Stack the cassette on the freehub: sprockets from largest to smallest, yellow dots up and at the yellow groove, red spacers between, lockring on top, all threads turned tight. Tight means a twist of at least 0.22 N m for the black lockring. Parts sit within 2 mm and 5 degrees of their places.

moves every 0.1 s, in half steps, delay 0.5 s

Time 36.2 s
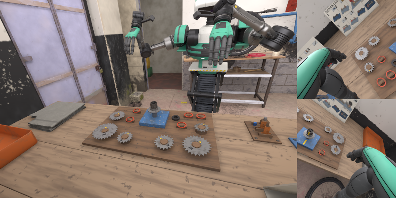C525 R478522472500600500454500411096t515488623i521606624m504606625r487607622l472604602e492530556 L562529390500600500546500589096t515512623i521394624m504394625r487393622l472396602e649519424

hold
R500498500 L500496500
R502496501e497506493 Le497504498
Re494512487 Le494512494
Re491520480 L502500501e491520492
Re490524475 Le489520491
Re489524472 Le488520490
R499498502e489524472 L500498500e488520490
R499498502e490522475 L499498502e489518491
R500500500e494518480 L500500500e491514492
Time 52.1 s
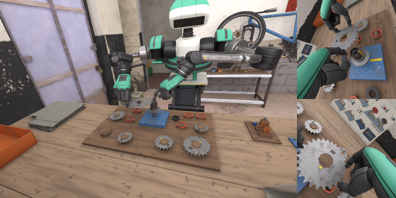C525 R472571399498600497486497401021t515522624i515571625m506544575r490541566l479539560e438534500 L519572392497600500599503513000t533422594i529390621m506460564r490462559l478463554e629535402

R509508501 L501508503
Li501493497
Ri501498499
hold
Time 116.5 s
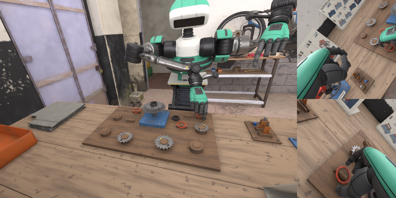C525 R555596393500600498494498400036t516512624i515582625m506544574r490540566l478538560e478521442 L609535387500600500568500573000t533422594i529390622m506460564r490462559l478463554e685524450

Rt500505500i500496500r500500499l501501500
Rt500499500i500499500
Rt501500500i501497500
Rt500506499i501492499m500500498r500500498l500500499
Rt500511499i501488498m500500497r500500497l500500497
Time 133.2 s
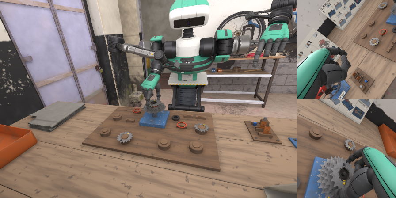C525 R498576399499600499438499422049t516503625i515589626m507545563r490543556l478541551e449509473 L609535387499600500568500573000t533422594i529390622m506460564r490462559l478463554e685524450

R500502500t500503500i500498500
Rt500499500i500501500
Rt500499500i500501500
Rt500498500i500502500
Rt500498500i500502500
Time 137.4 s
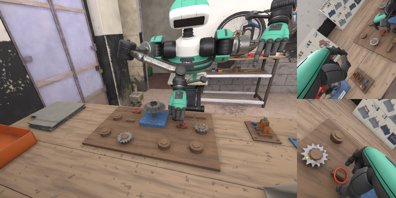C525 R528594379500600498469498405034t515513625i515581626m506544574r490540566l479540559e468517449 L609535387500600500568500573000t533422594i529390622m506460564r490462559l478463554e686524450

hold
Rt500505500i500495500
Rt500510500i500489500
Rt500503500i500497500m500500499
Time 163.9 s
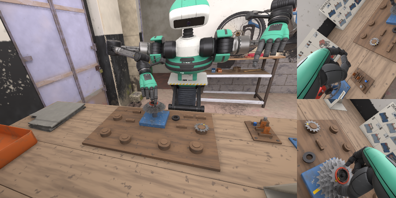C525 R498574399501600498520498402032t515514624i514579625m506544574r490540565l479539559e441514491 L609535387499600500568500573000t533422594i529390622m506460564r490462559l478463554e685525450

R572506458502518501500
R586518450500522500500e550472399
R593526448500524500500
R593528448500524500500
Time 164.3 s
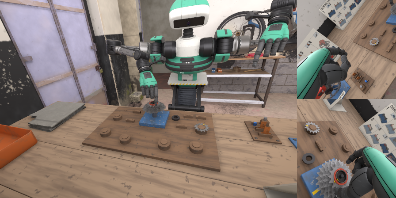C525 R499571398501600498519497402048t515504624i515591626m506544574r490540566l478539559e441513490 L609535387500600500568500573000t533422594i529390622m506460564r490462559l478463554e685525450

R594532449500522500500
R592536449498522499500e588508407
R589536450497522501500
R584536454499522502500
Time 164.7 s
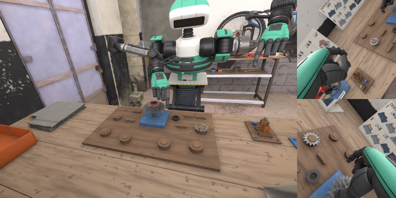C525 R516574389500600499505499400050t515502624i515591626m506544574r490540566l478539559e451508470 L609535387500600500568500573000t533422594i529390622m506460564r490462559l478463554e685525450

R571534462500518500500
R555530469500514500500
R536522478498510499500
R522516488498506499500e531506484
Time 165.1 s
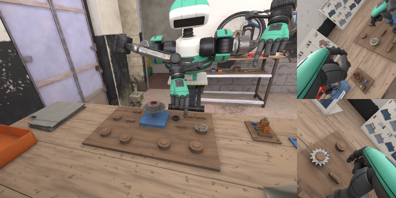C525 R534581378500600499489499401050t515502624i515591626m506544574r490540566l478539559e468509451 L609535387500600500568500573000t533422594i529390622m506460564r490462559l478463554e685524450

R509508494
R503502499
hold
hold
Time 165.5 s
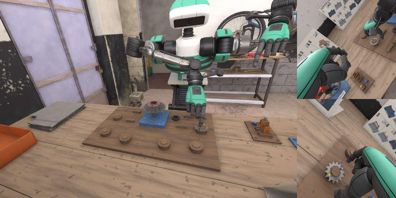C525 R547587372500600499479499402050t515502624i515591626m506544574r490540566l478539559e482515441 L609535387500600501568500573000t533422594i529390622m506460564r490462559l478463554e685524450

hold
hold
hold
hold
R497500501
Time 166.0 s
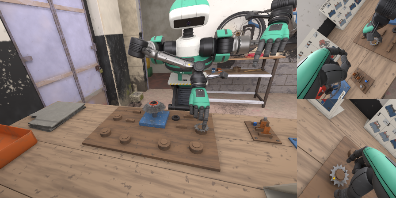C525 R548588371500600499478499403050t515502624i515591626m506544574r490540566l478539559e484515441 L609535387499600500568500573000t533422594i529390622m506460564r490462559l478463554e685524450

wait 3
R499506497
R499512494
R499520494499500502500
R499522494
R500522496
R501520498
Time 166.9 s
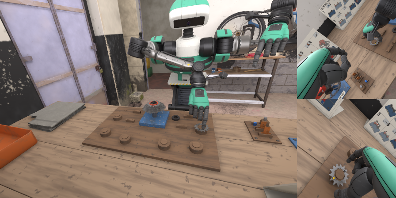C525 R548588371500600499478499403050t515502624i515591626m506544574r490540566l478539559e484515441 L609535387499600500568500573000t533422594i529390622m506460564r490462559l478463554e685524450

R500514500
R500510500
hold
R499502502
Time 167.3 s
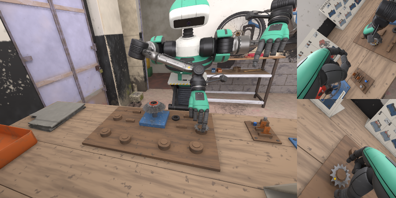C525 R547593370499600498478498403050t515502624i515591626m506544574r490540566l478539559e485517440 L609535387499600500568500573000t533422594i529390622m506460564r490462559l478463554e685524450

hold
hold
R500498500502502501500
Rt500503500i500498500
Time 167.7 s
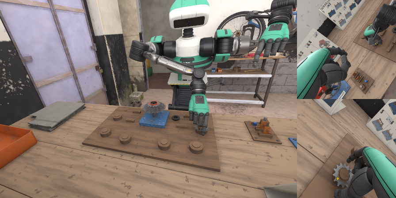C525 R547595370499600498478498403050t515502624i515591626m506544574r490540566l478539559e485519439 L609535387499600500568500573000t533422594i529390622m506460564r490462559l478463554e685524450

Rt500505500i500493500
Rt500505500i500490500
Rt500505500i500496500
Rt500505500i500496500
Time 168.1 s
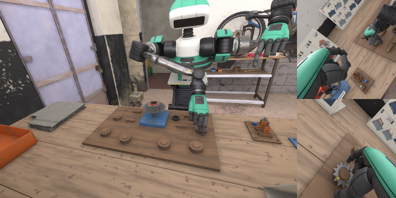C525 R547596370499600498478498403050t515502624i515591626m506544574r490540566l478539559e485519440 L609535387499600500568500573000t533422594i529390622m506460564r490462559l478463554e685524450

Rt500504500
Rt500502500
Rt500506500i500493500m500500498r500500498l500501498
Rt501507500i501491499m500500497r500500497l501500497
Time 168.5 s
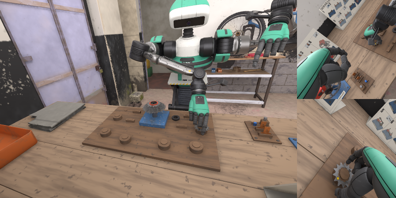C525 R547595370499600499477499403042t515507624i515584626m506544574r490540566l478539559e485519439 L609535387499600500568500573000t533422594i529390622m506460564r490462559l478463554e685524450

Rt501509500i501491499m500500497l501501497
Rt501510499i501491499m500500497r500500497l501501497
Rm500500497r500500497
Rm500500497l500500498
Rt500509500m500500497r500500497l500500498
R500492500
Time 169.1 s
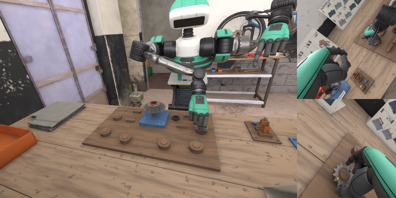C525 R547595370499600499477499403038t515509624i515582625m506544572r490540563l479539557e485519439 L609535387499600500568500573000t533422594i529390622m506460564r490462559l478463554e685524450

R499482502m500500497r500501497l500501498
R492468505500498500500
R484458511500494500500m500500497l500501498e473472516
R465452521500488500500m500501498r500501499e454464528
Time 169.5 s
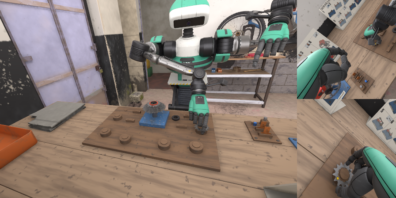C525 R547595370499600499477499403038t515510624i515582625m506544568r490540560l479540554e485519439 L609535387499600500568500573000t533422594i529390622m506460564r490462559l478463554e685524450

R446452532500484500500e434466541
R428452542501478498500e417470556
R417454549501474498500r499501499
R410458552502472501500
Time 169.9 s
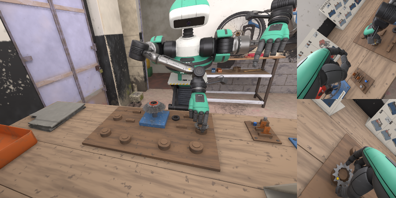C525 R546591370499600499478499403038t515510624i515582625m506544565r490541557l478541552e483516441 L609535387499600501568500573000t533422594i529390622m506460564r490462559l478463554e685524450

R408464555502472501500
R407468557502470501500e416496603 Le498500499
R408472555500470500500e427502607
R414478550501472498500e439510603
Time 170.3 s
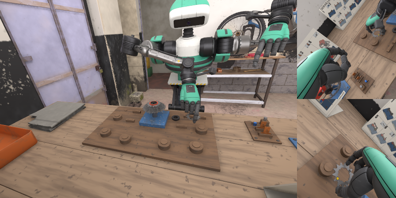C525 R535582377500600499490498400038t515510624i515582625m506545563r490542557l478541551e467509452 L609535387499600501568500573000t533422594i529390622m506460564r490462559l478463554e685524450

R423486546503476499500e456516588
R436494537502480501500
R450500530502484501500
R467506519502490501500
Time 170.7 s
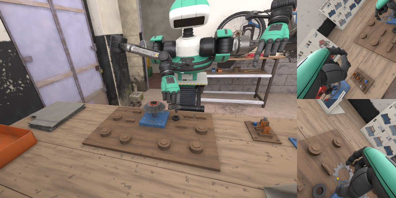C525 R516574388499600498511499401038t515510624i515582625m506545563r490543556l478541551e449509472 L609535387499600501568500573000t533422594i529390622m506460564r490462559l478463554e685524450

R481508511502494501500
R492508505
hold
hold
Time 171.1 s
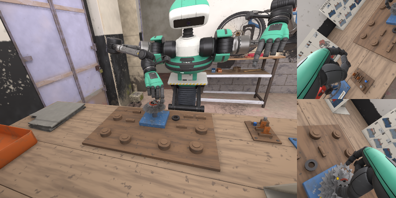C525 R501572397500600499526499404038t515510624i515582625m506545563r490543556l478541551e442512488 L609535387499600500568500573000t533422594i529390622m506460564r490462559l478463554e685524450

hold
R500500500
R499502502
R499504502
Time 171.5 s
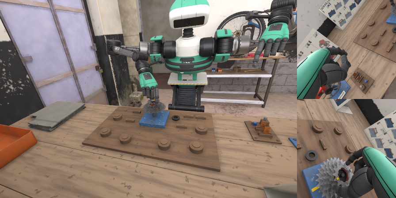C525 R498573399499600499530500405038t515510624i515582625m506545563r490543556l478541551e441514491 L609535387499600500568500573000t533422594i529390622m506460564r490462559l478463554e685524450

R500504500501500498500
hold
Rt500507500i500493500
Rt500502500i500498500
Rt500499500i500501500
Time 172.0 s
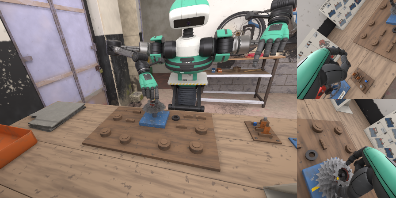C525 R497574399499600499530500405038t515510624i515582625m506545563r490543556l478541551e441514491 L609535387499600500568500573000t533422594i529390622m506460564r490462559l478463554e685524450

Rt500499500i500501500
Rt500498500i500502500
Rt500498500i500502500
Rt500496500i500505500m500500502r500499501l500499501
Rt500497500m500499505r501497503l501497503
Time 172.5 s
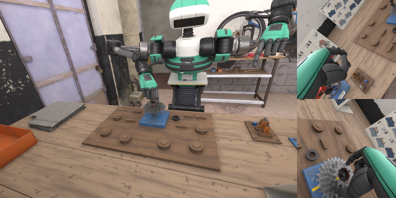C525 R498574399500600500530500405040t515509625i515583625m506545563r490543556l478541551e441514491 L609535387499600500568500573000t533422594i529390622m506460564r490462559l478463554e685524450

Rm500500506r500498506l501498505
Rm500500506
Rm500500506r500500503
Rr500500502l500500502
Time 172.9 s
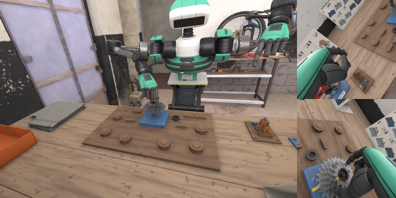C525 R498574399500600500530500405044t515506625i515586625m506545563r490542556l478541551e441514491 L609535387499600500568500573000t533422594i529390622m506460564r490462559l478463554e685524450

Rm500499503r500500502
Rr500500502l500500502
Rr500500502
Rr500500502l501500502
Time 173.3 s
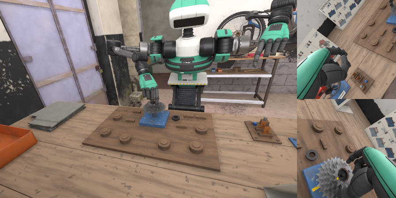C525 R498574399500600500530500405047t515504625i515588625m506544571r490540562l479539556e441514491 L609535387499600500568500573000t533422594i529390622m506460564r490462559l478463554e685524450

R499494502
R499488502t500502500i500497500r500500501
R500482500t500507500i500492500
R502482501t500511500i500488500
R501490498502500501500t500511500i500488500
Rt500510500i500495500
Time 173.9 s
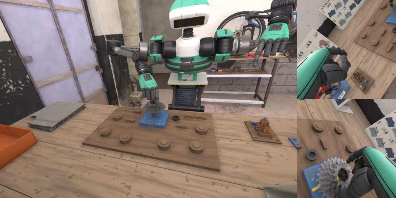C525 R498574399500600500530500405046t515504625i515588625m506543574r490540565l479539559e441514491 L609535387499600500568500573000t533422594i529390622m506460564r490462559l478463554e685524450

R500502500t500508500i500495500
R500502500t500500499i500495499
Rt500499500i500498500
Rt500500499i500499500
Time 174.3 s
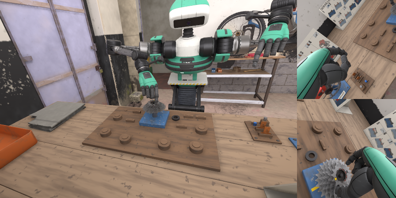C525 R498571399500600500530500405033t515512625i515579625m506543574r490540566l479539559e441513491 L609535387499600500568500573000t533422594i529390622m506460564r490462559l478463554e685524450

Rt500506500i500496500m500500499r500500499l500500499
Rt500502500i500499500m500501500r500500501l500500501
Rt500501500i500498500r500500501l500500501
Ri500502500m500500501
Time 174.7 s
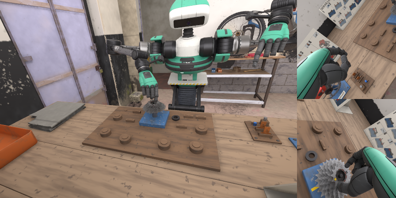C525 R498571399499600501530501405023t515519624i515572625m506543574r490540566l479539559e441513490 L609535387499600500568500573000t533422594i529390622m506460564r490462559l478463554e685524450

R500502500
R500506500
Rr500500499
hold
hold
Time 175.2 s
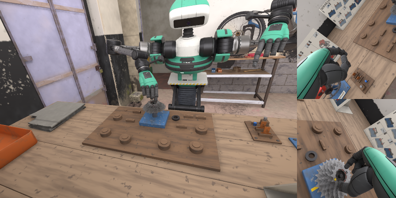C525 R498571399499600501530501405020t515522624i515571625m506544574r490540567l479539560e441513490 L609535387499600500568500573000t533422594i529390622m506460564r490462559l478463554e685524450

R499500502
R499502502
hold
R500502500
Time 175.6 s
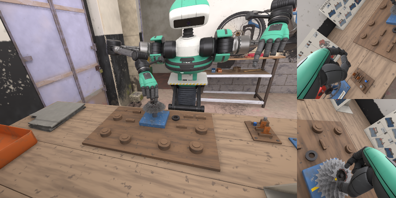C525 R498572399499600501530501405021t515522624i515572625m506543575r490540566l479539560e441514490 L609535387499600500568500573000t533422594i529390622m506460564r490462559l478463554e685524450

Rt500502500i500497500m500500499l500500499
Rt500507499i500493499m500500497r500501498l500500498
R499502502500502500500t501508499i501492499r500500497l501500497
R499502502500506500500m500500497r500500497
R499502502500504500500t501502500i500499500m500500497r500500497l501501497
R501502498500492500500t500499500i499503500m500500497r500500497
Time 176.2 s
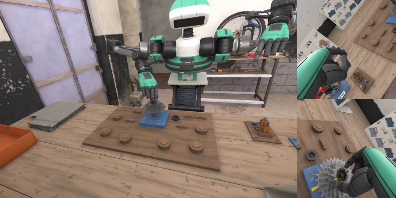C525 R498572399499600501530501405021t515522624i515572625m506543574r490540566l479539560e441514490 L609535387499600500568500573000t533422594i529390622m506460564r490462559l478463554e685524450

R502500497500484500500t500497501i499504501r500501498l500501498
R504500498t500496501i500505501r500501500
R502502501500502500500i500503501m500500501l500500501
R500502504500514500500i500502500m500500502r500500502
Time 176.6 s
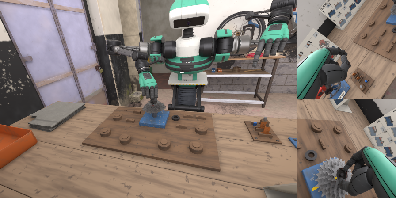C525 R497573399499600501528501404011t515528623i516564624m506543570r490540562l479540556e441514491 L609535387499600500568500573000t533422594i529390622m506460564r490462559l478463554e685524450

R500502504500516500500t500497500i499502500m500500503l500499502
R498502503500510500500r500499502
R498502499500498500500m500500502l500500502
R498502496500486500500t500498501r500500502
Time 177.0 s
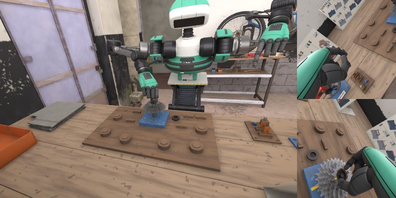C525 R498573399499600501533501406014t515526624i516568625m506543569r490541561l479540555e441514490 L609535387499600500568500573000t533422594i529390622m506460564r490462559l478463554e685524450

R499500497
R500502500500498500500i500501500
R501502503500504500500t499499500
R501502503500504500500m500500501
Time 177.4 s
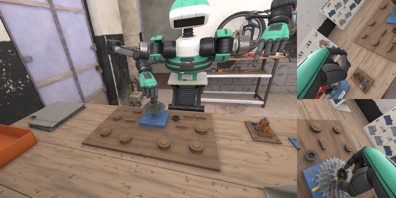C525 R498573399499600501528501404017t515525623i515570625m507543571r490540563l479539557e441514490 L609535387499600500568500573000t533422594i529390622m506460564r490462559l478463554e685524450

hold
hold
R500494500
R500488500
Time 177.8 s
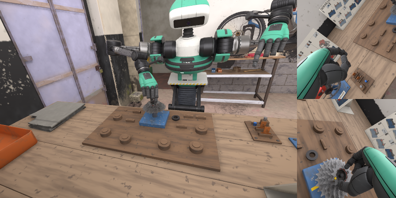C525 R498572399499600501531501405018t515524624i515571625m507543572r490541565l479540558e441514490 L609535387499600500568500573000t533422594i529390622m506460564r490462559l478463554e685524450

R500488500t500498500i500501500m500501501r500500501l500500501
hold
R500498500
Rl501499501
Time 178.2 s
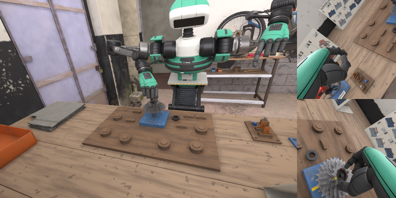C525 R498572399499600501530501405018t515524624i515571625m507543573r490541565l479540558e441514490 L609535387499600500568500573000t533422594i529390622m506460564r490462559l478463554e685524450

hold
hold
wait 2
R500502500
R501504498501500498500
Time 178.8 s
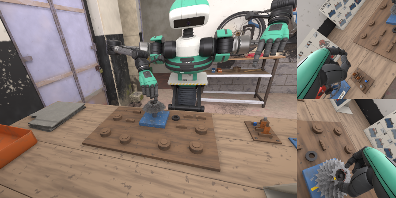C525 R498571399499600501530501405021t515522624i515572625m507544574r490541566l479539560e441514491 L609535387499600500568500573000t533422594i529390622m506460564r490462559l478463554e685524450

R501508498
R500508500
hold
hold
R500500500
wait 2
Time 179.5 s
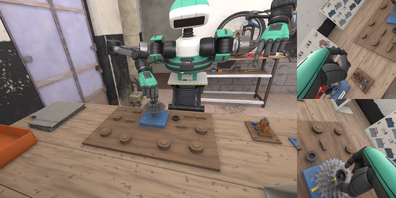C525 R498572399500600501530501405021t515522624i515572625m507544574r490541566l479539560e441514490 L609535387499600500568500573000t533422594i529390622m506460564r490462559l478463554e685524450

hold
R500500500
R499502502500496500500
R499502502500492500500
